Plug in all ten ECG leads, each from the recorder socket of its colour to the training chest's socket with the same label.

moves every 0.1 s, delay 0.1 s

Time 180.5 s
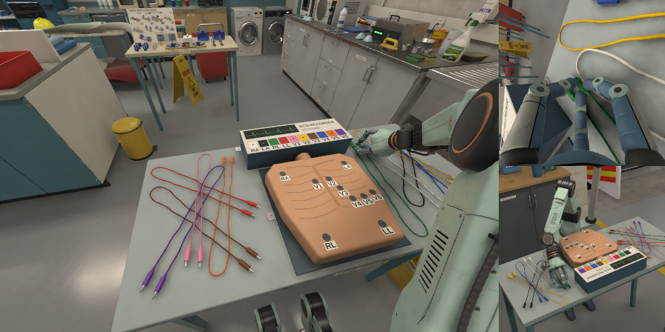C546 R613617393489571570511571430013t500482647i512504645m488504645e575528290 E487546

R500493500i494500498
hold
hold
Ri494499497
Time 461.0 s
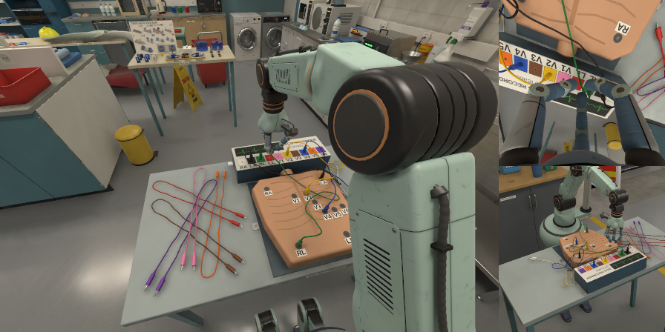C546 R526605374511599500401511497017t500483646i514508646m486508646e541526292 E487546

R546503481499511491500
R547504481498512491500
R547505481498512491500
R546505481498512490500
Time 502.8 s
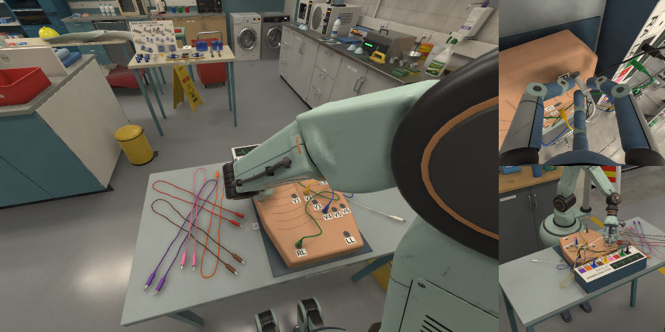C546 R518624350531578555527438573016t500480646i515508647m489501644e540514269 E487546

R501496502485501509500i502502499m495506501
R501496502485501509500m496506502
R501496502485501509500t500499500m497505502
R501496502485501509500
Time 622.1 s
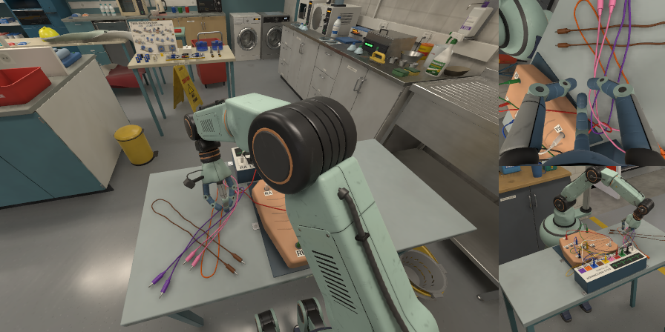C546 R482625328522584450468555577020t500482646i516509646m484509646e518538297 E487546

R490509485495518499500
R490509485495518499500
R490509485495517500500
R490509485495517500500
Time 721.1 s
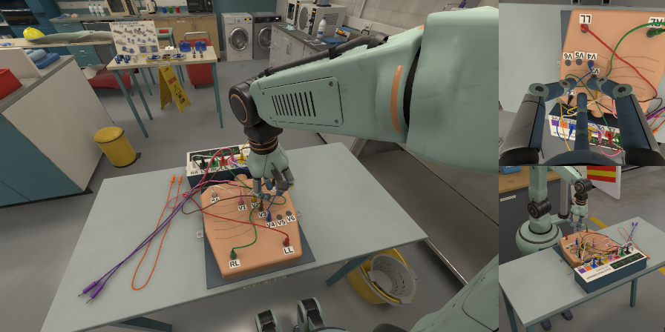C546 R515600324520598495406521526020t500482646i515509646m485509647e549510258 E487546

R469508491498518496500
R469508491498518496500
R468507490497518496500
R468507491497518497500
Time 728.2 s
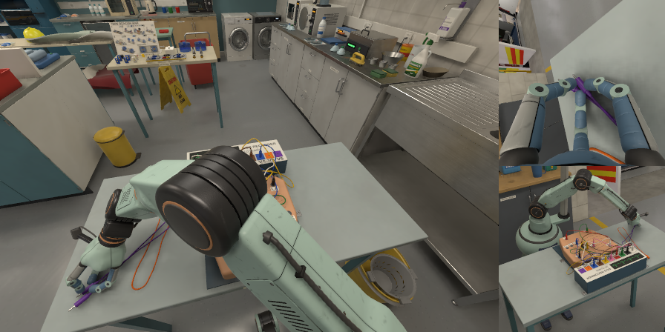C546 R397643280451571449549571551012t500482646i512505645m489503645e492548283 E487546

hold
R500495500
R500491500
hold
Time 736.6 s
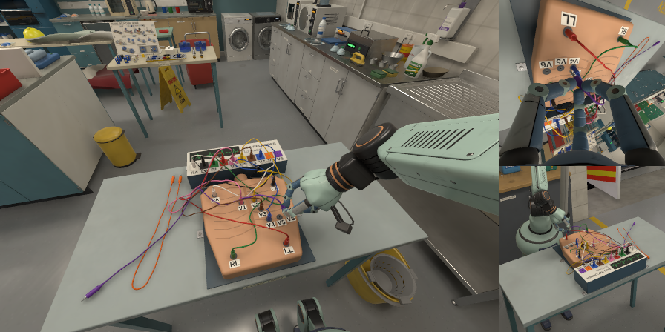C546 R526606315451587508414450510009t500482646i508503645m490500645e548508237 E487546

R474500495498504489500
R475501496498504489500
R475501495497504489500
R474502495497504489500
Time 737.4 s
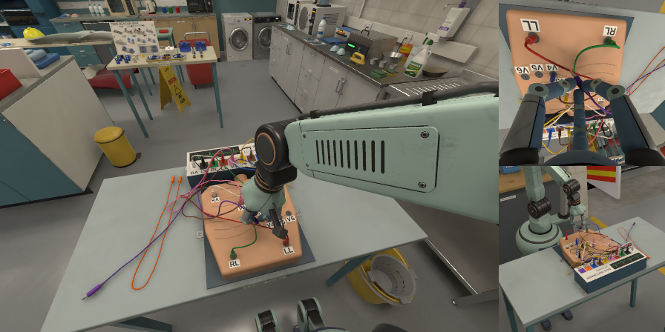C546 R503608311485599506404484523009t500482646i508503645m490500645e559508242 E487546

R466511494495506484500
R466515494494506484500
R467519494494506484500
R474520496495506486500
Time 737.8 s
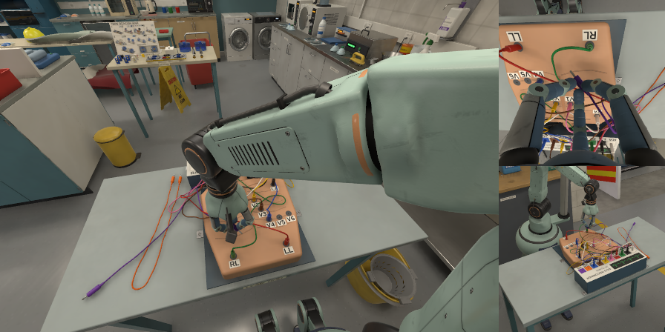C546 R489613308509600498406510532009t500482646i508503645m490500645e546511259 E487546

R482520497495505489500
R489519498496504491500
R494517499497502493500
R497514499498501495500
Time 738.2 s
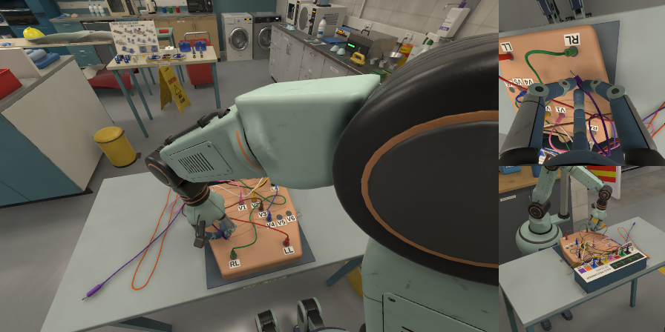C546 R483622307526596491411527537009t500482646i508503645m490500645e530517270 E487546

R498512500498501497500
R499509500499501499500
R500507500
hold
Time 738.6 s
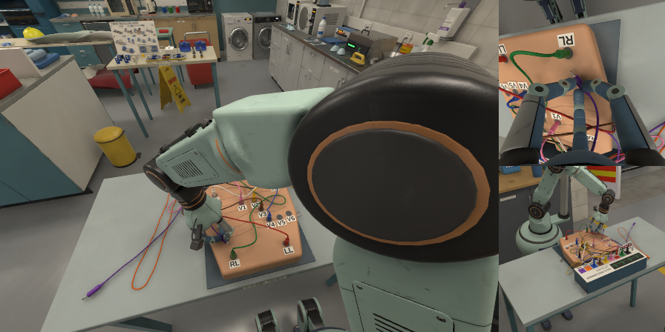C546 R482626306530595488413532538009t500482646i508503645m490500645e525520273 E487546

hold
hold
hold
Ri492498496m508499496
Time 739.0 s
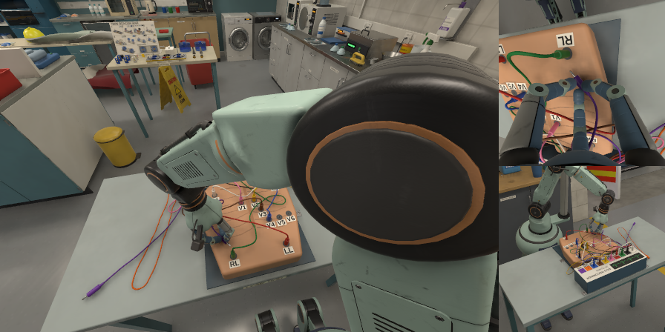C546 R482627306529595489413531538009t500482646i508503645m490500645e524520274 E487546

Ri499500500m501500500
Rt500498500i502501500m498501500
Rt500495500i504502500m497503500
Rt500498500i504502500m496503500
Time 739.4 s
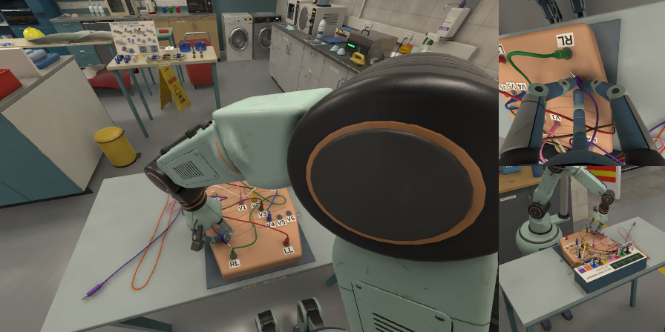C546 R482627306529595489413531538011t500481646i509504645m489500645e524520274 E487546

Rt500501500i504503500m496503500
Rt500502500
hold
Ri501500500
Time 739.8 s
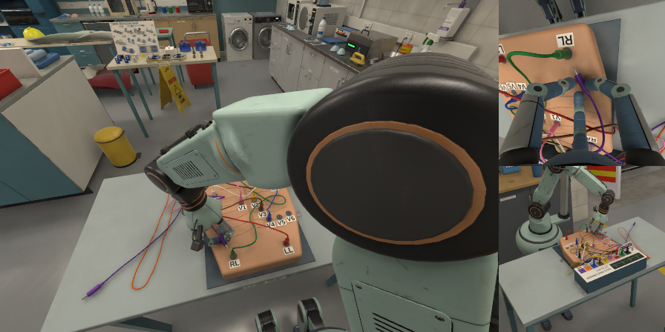C546 R482627306529595489413531538017t500480646i513506645m485503645e524520274 E487546

hold
hold
hold
R500499500
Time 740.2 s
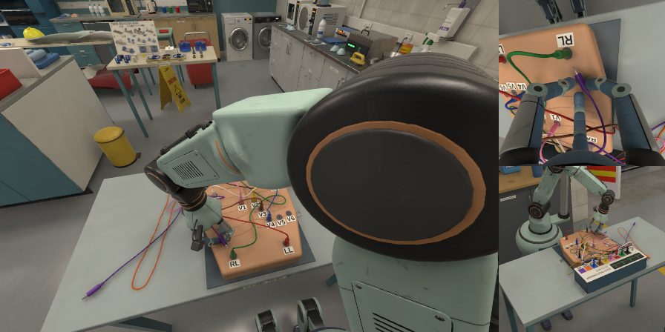C546 R482627306529595489413531538018t500480647i514506645m485503645e524520274 E487546

R500497500
R499494501499501499500
R499493502499503497500i502502501m498504501
R498493504497506494500i503503501m498505501
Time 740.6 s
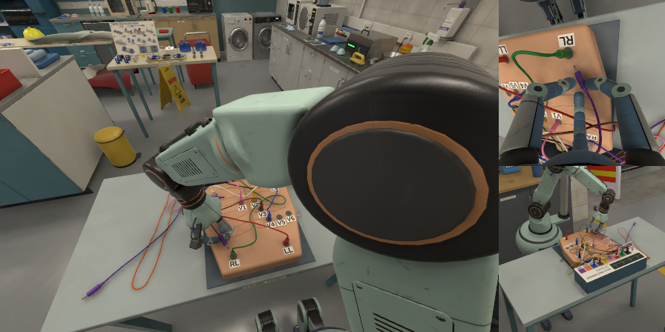C546 R482625307530594487414533538018t500480647i514506645m485503645e525520274 E487546

R496493506495509492500m498505501
R494494507494511491500
R494495508494512490500i501501500m499502500
R494497510494512490500
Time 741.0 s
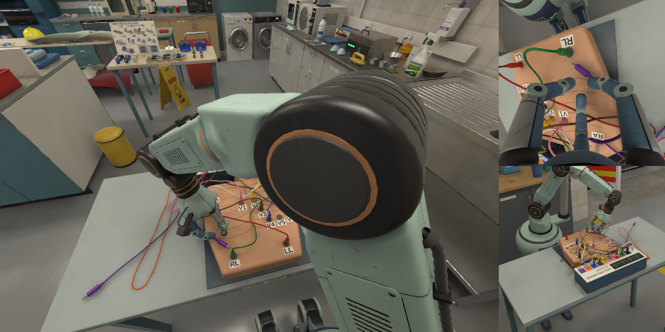C546 R480622309539589476424545547023t500480647i517509646m483508646e519524278 E487546

R494498510493512490500m500501500
R494499510492512491500
R494500510492512492500
R494500509492511493500
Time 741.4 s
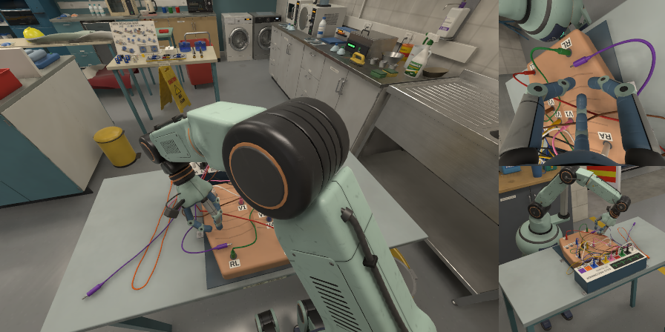C546 R478621313545580459441561554024t500480647i517509646m483509646e511534287 E487546

R495500508493509494500
R497501506495507495500
R498501503497504497500
R499500502
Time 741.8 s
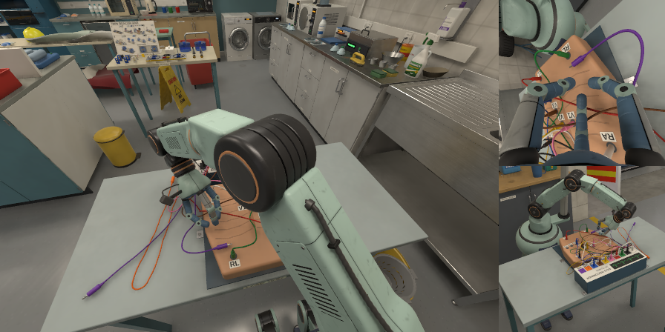C546 R476621315545571446454570555024t500480647i517509646m483510646e507543294 E487546

R499500501500501500500
R500500500
hold
hold
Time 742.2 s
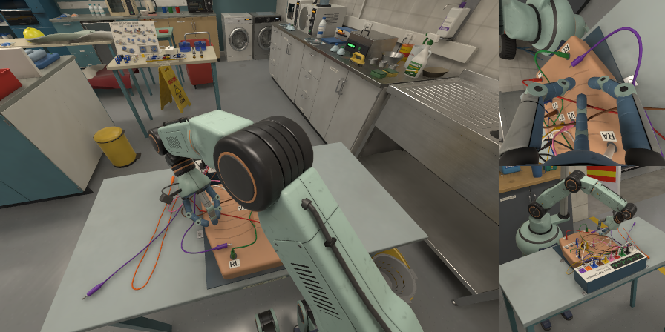C546 R476620316545571446455570555024t500480647i517509646m483510646e506544295 E487546

hold
R499493498500499500500t500502499i498499499m502499499
R499487495500497500500t500508497i490495496m510495496
R498487493500492500500t500503499i496498499m504498499
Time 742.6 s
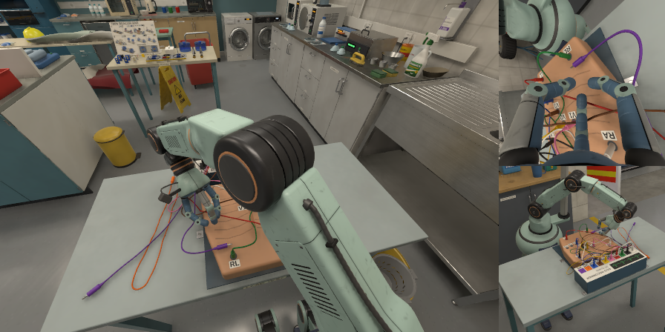C546 R475618315545571446454570554022t500481646i516509646m484509646e507543294 E487546

R497490492500487500500t500508497i490494495m511494495
R496491490500484499500t500500501i500500501m501500500
R497492488500482499500t500496502i505503503m495503503
R496493487500481500500
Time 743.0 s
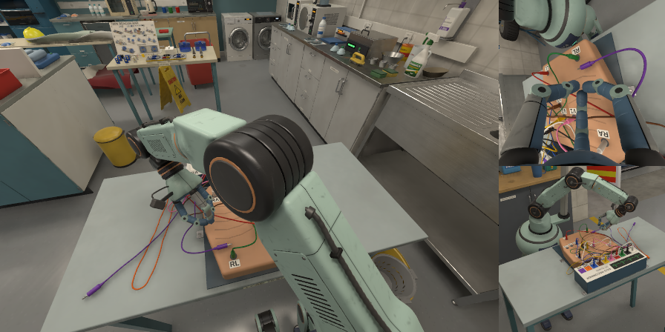C546 R475614312555571456445571544007t500487645i509505643m491505643e505541290 E487546

R496494486500481500500
R496495486500481500500
R496496485500481500500
R496498485500481500500
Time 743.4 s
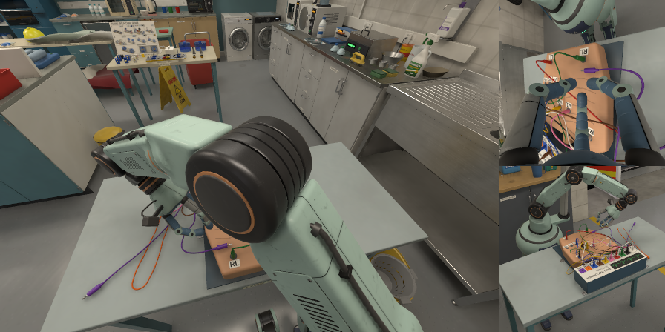C546 R473611306566571474434571526019t500482646i515509646m485509647e503537283 E487546

R496500485500482500500
R496502485500482500500
R496504486500482500500
R497508488500481500500
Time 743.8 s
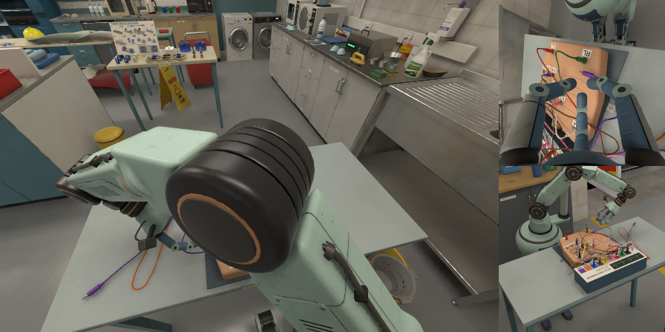C546 R471612300570571493430571507020t500482646i515509646m485509647e501534275 E487546

R498511490499481500500
R499511493499484500500
R499510496500486500500
R499510498500490500500
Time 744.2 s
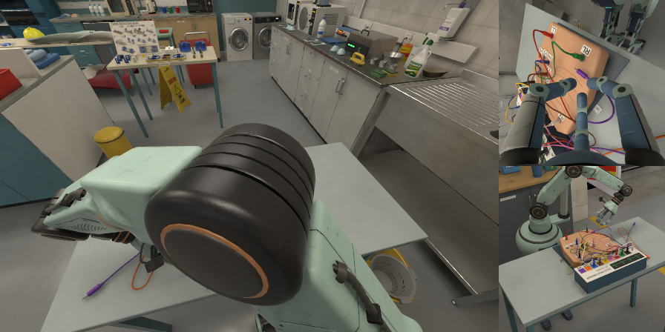C546 R471616297570571511430571488020t500482646i515509646m485509647e501531270 E487546

R500510498500493500500
R500509499
R500506500500499501500
R500503500
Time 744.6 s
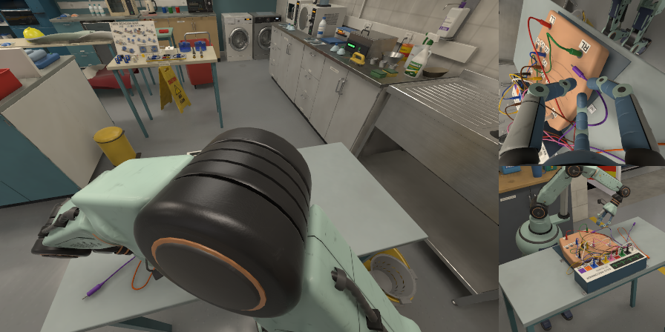C546 R470620296569570518432571482020t500482646i515509646m485509647e500531268 E487546

hold
hold
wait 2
R506501502
R513503505
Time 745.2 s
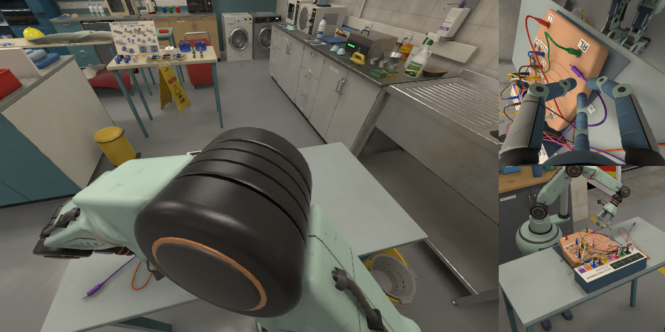C546 R470621296568571518431570482020t500482646i515509646m485509647e500531268 E487546

R519506507
R520509507500499499500
R517511505
R512512504
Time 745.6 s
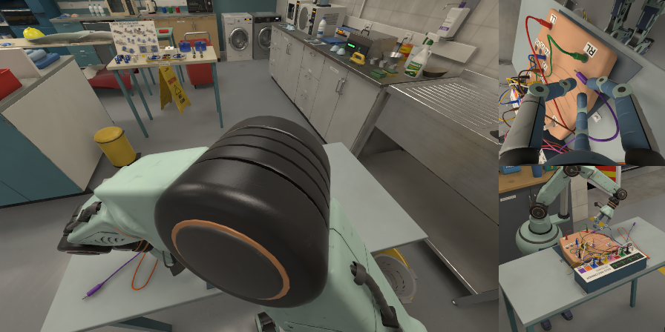C546 R477623299569571518432571481020t500482646i515509646m485509647e503529270 E487546

R508511503
R504509501
R502505500
R501503500
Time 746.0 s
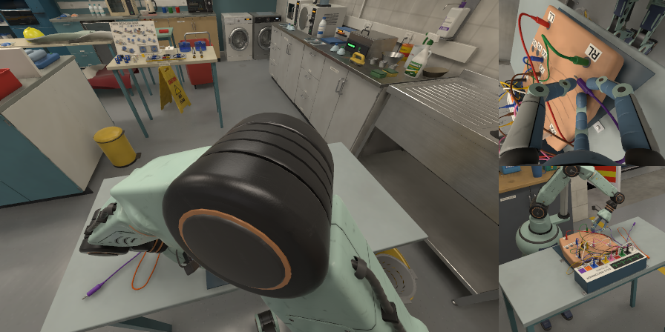C546 R481627300569570518432571481018t500482646i515507646m485507646e504530271 E487546

Ri501503501m499504501
Ri501504501m498505501
Ri494499500m507499500
Ri490498497m510498497
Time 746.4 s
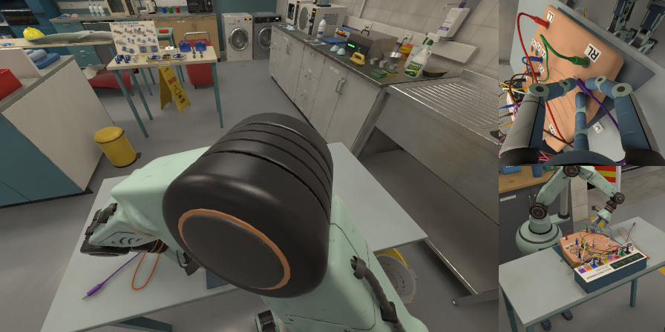C546 R481628300569570518432571481017t500482646i515506645m485506645e504530271 E487546

Ri491498497
Ri494500498m506501498
Ri495501499m505502499
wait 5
R500496500
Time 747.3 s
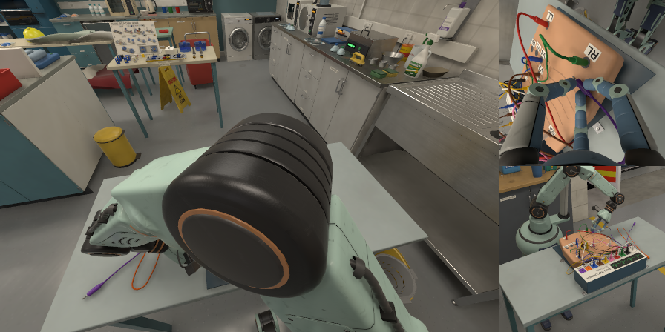C546 R481628300569570518432571481013t500482646i512504646m489504645e504530271 E487546

R500492500
R500493500m505500498
Ri494499498m506499498
hold
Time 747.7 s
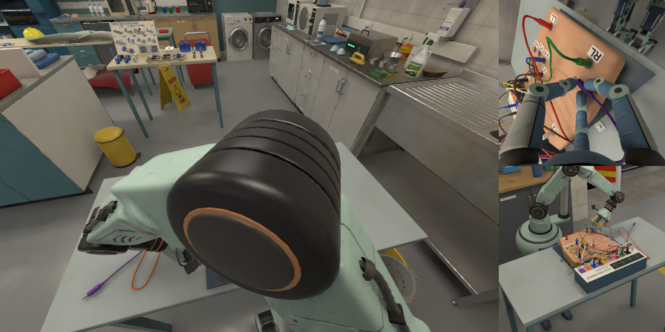C546 R481626300569570518432571481013t500482646i512506646m489506646e505529270 E487546

hold
Ri483492491m516492491
Ri482491490m518491489
Ri483493491m517493490
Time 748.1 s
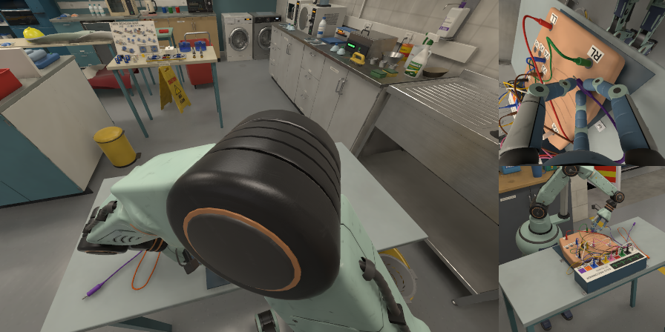C546 R481626300569570518432571481011t500482646i511503646m489503646e505529270 E487546

Ri485498493m517498492
Ri485500493m516500492
hold
hold
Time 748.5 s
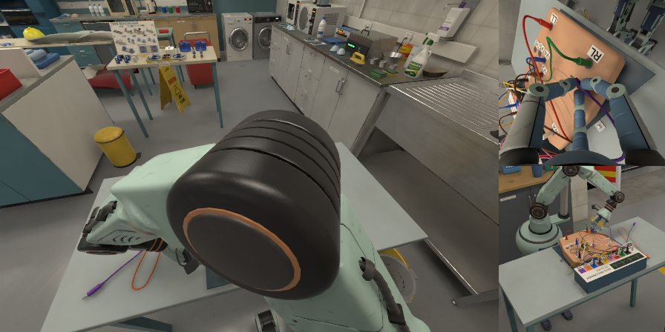C546 R481626300569570518432571481010t500482646i511501645m489501645e505529270 E487546

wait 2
R501494500500500501500
R502487501500500502500
R505483502499501506500
R508481504498502510500
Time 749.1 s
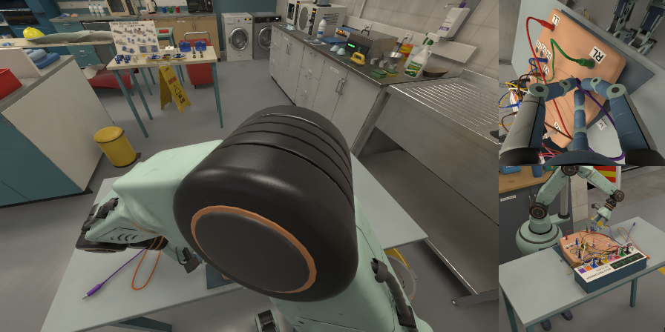C546 R482623300568571518431570481010t500482646i511501645m489501645e507527270 E487546

R513480506497503513500
R516480507496504516500
R519482508496504517500
R521484509496503517500
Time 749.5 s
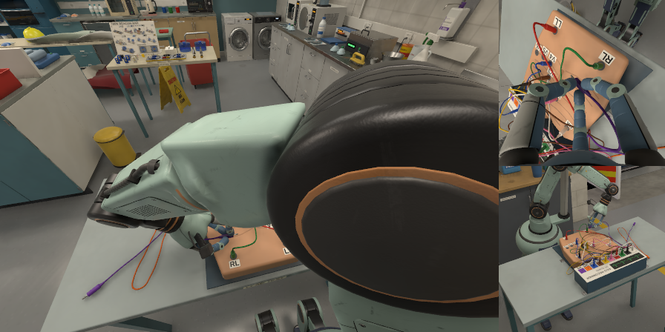C546 R487615302553584512418555482010t500482646i511501645m490501645e523518267 E487546

R523487510496503517500
R524489510496504517500
R524491510497504517500
R524492511497504517500
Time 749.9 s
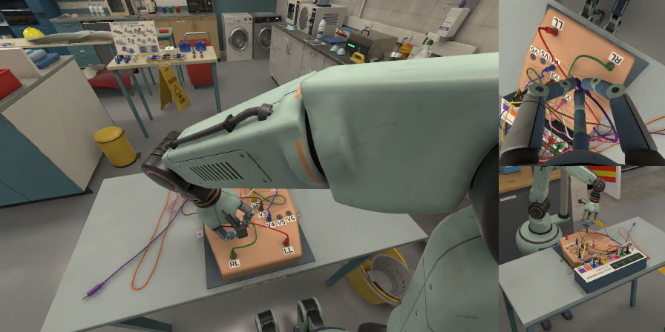C546 R496610306530595505406531484010t500482646i511501645m489501645e542512261 E487546

R524494511497503517500
R526495511498503517500
R526496511498504517500
R525498511498504517500
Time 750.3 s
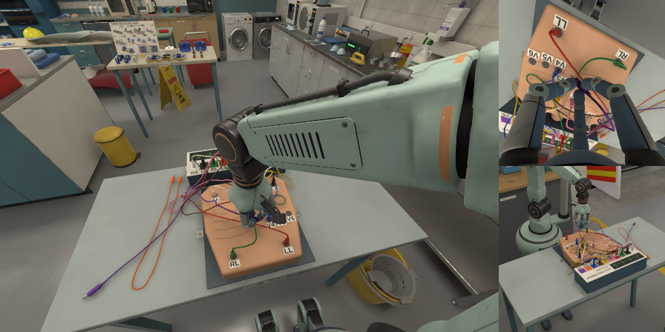C546 R506607311504600499401504488010t500482646i511501645m489501645e554509251 E487546

R526500511498503517500
R526501511499503517500
R525502511499503517500
R525504511499503517500
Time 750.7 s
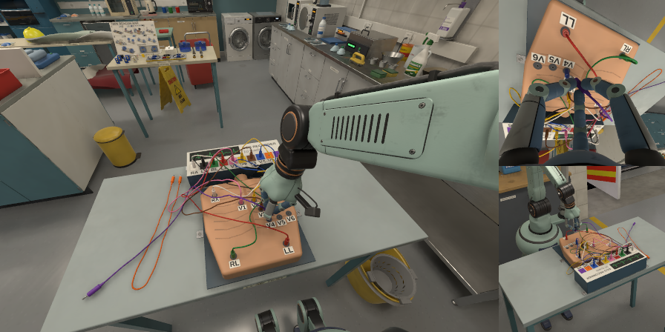C546 R517607316478597497403478493010t500482646i511501645m489501645e554508243 E487546

R525506511499503517500
R525507511499503517500
R524509510500504517500
R523512510500504517500
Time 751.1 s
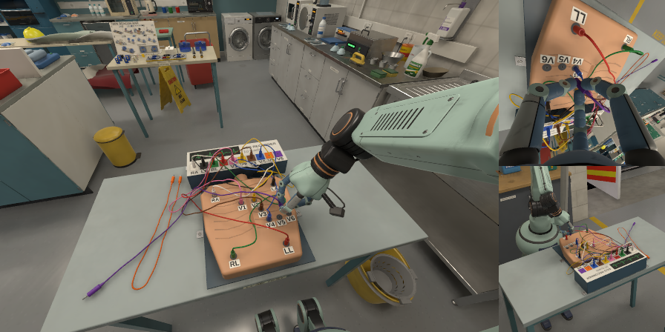C546 R527609320453588496412453499010t500482646i511501645m489501645e550509248 E487546

R519513508500503515500
R516514506501502513500
R511514504501502511500
R507513503500502509500
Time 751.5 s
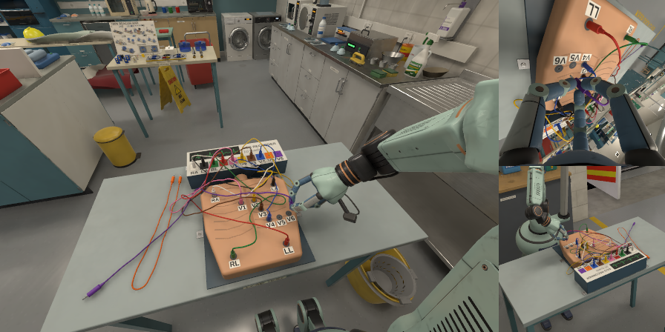C546 R535614324434575499425434502010t500482646i511501645m489501645e552511262 E487546

R505511502500501506500
R503510501
R501507500500500501500
R500505499
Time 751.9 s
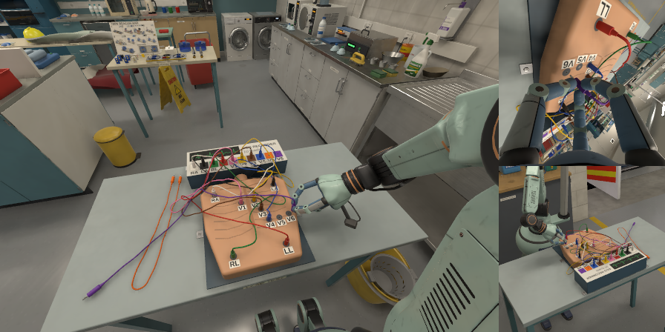C546 R537619325427568501432427503010t500482646i511501645m489501645e556514270 E487546

hold
R500501500
hold
hold
hold
